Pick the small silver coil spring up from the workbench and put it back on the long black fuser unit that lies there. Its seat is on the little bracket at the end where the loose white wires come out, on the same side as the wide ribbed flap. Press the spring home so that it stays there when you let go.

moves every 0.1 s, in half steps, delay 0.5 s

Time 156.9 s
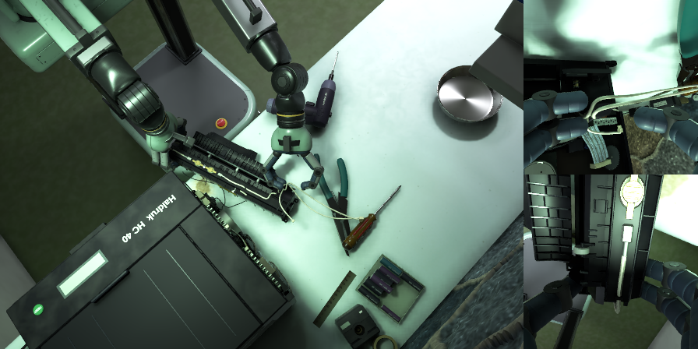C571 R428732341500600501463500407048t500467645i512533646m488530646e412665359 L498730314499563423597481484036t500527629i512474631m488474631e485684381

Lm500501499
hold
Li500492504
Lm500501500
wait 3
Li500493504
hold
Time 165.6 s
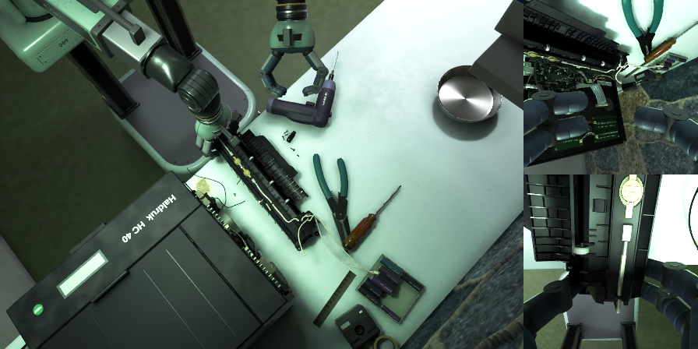C571 R458732347500600501428501431048t500467645i512533646m488530646e439666361 L500694353500563422597480484036t500527629i512474630m488474631e482654418

hold
hold
L499498498
hold
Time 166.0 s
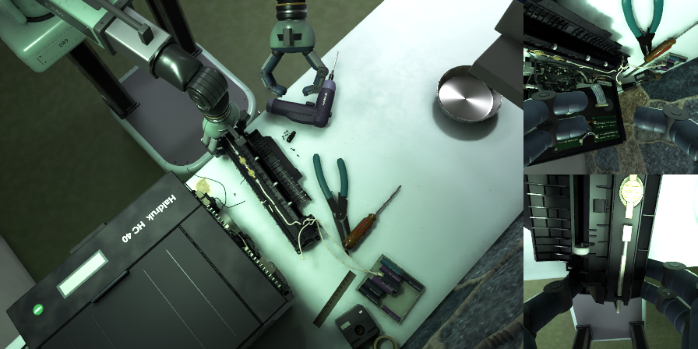C571 R460732347500600501425501434048t500467645i512533646m488530646e440666361 L500693353500563422597480484036t500527629i512474630m488474631e482654418

hold
hold
hold
R500498500498500501500t500528491i500477494m500481496
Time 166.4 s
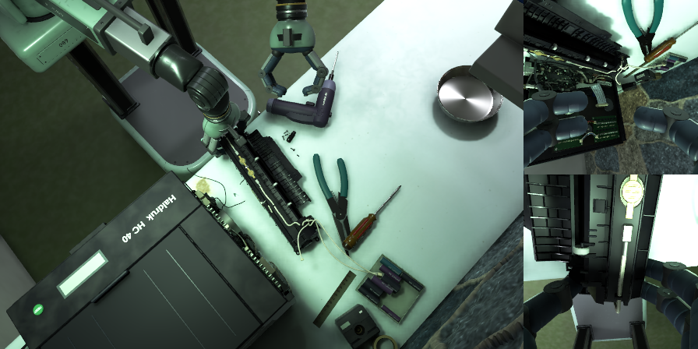C571 R460732347500600501425501434048t500467645i512533646m488530646e440666361 L500694353500563422597480484036t500527629i512474630m488474631e482654418

Rt500511498i500491499m500493499
Rt500499500i500501500m500501500
R500498500500498500500t500497500i500503500m500503500
Rt500495500i500505500m500505500
Rt500484500i500515500m500517500
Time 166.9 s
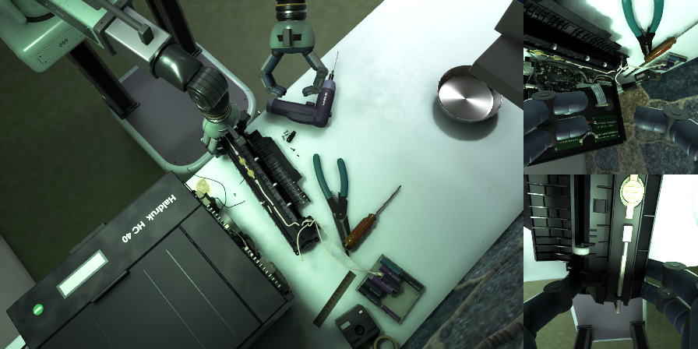C571 R460732347500600501425501434048t500467645i512533646m488530646e440666361 L500693353500563422597480484036t500527629i512474630m488474631e482654418

R500498500t500475500i500518501m500521500
hold
Rt500491500
hold
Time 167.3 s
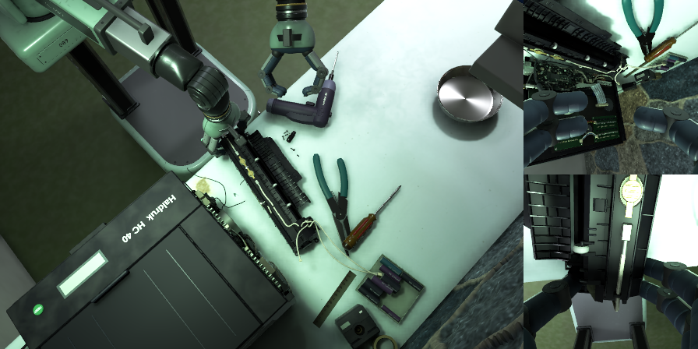C571 R460732347500600500425500434050t500466645i512534646m488531647e440666361 L500693353500563422597480484036t500527629i512474630m488474631e482654418

Rt500503501
hold
R500498500t500501500
R500490500
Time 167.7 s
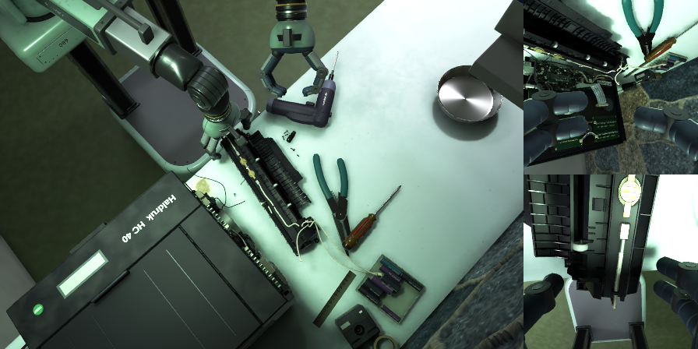C571 R461732347500600500425500434092t500442645i512552647m488551647e440666361 L500693353500563422597480484036t500527629i512474630m488474631e482654418

R500478500
R498456501
R495438504
R489424514
R481418526
R473418537
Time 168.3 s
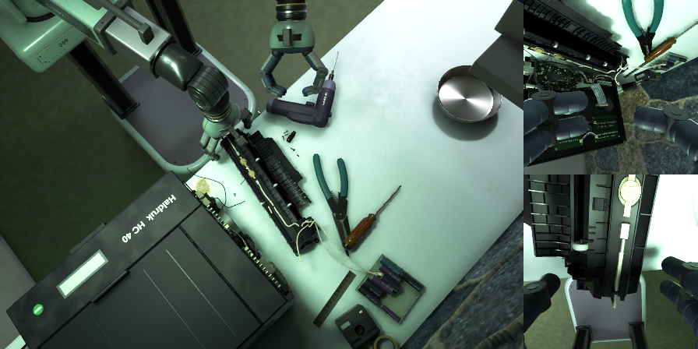C571 R461732347500600500425500434091t500445646i512553647m488553647e440666361 L500693353500563422597480484036t500527629i512474630m488474631e482654418

R467424544
R469440538
R476458530
R486474517
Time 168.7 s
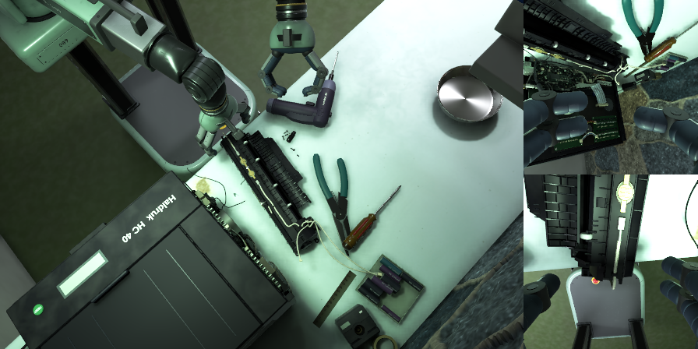C571 R460722348500600500425500434092t500445645i512553647m488553647e438657363 L500693353500563422597480484036t500527629i512474630m488474631e482654418

hold
R499494503
hold
hold
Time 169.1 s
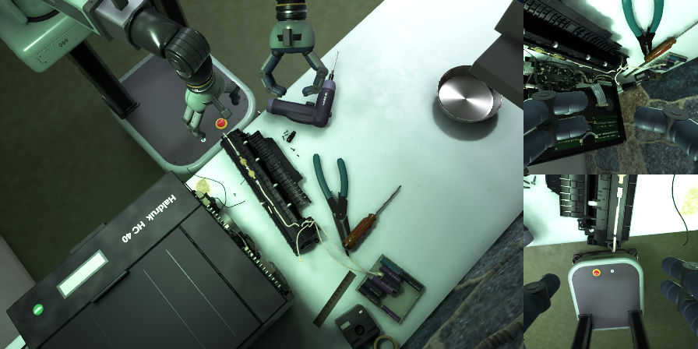C571 R455711354500600500425500434092t500445645i512553647m488553647e434650368 L500693353500563422597480484036t500527629i512474630m488474631e482654418

hold
hold
hold
hold
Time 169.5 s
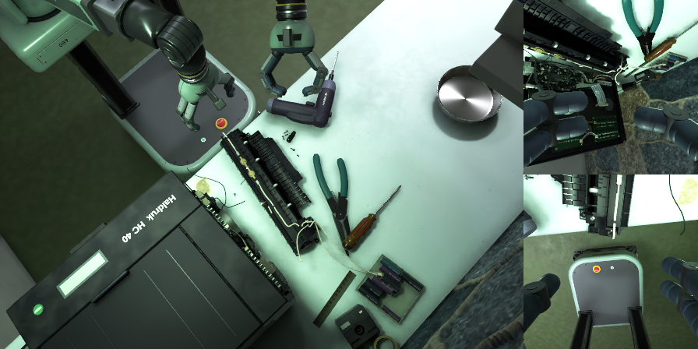C571 R454708356500600500425500434092t500445645i512553647m488553647e433647370 L500693353500563422597480484036t500527629i512474630m488474631e482654418

hold
hold
hold
hold
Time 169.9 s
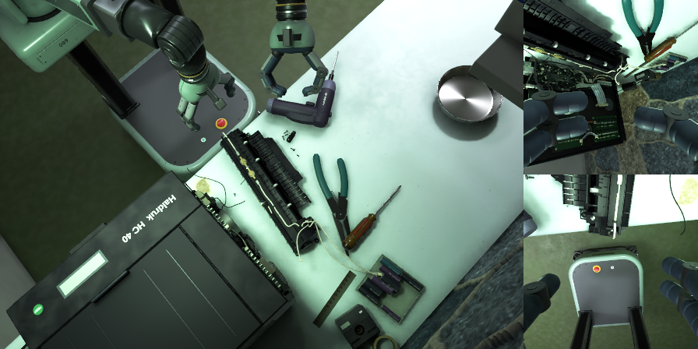C571 R454708356500600500425500434092t500445645i512553647m488553647e433647370 L500693353500563422597480484036t500527629i512474630m488474631e482654418

hold
hold
hold
hold
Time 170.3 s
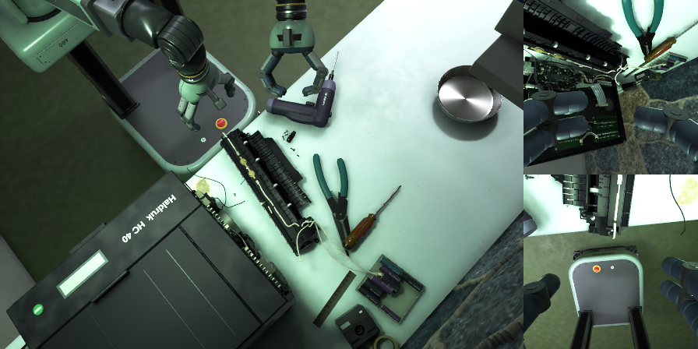C571 R454708356500600500425500434092t500445645i512553647m488553647e433647370 L500693353500563422597480484036t500527629i512474630m488474631e482654418

done
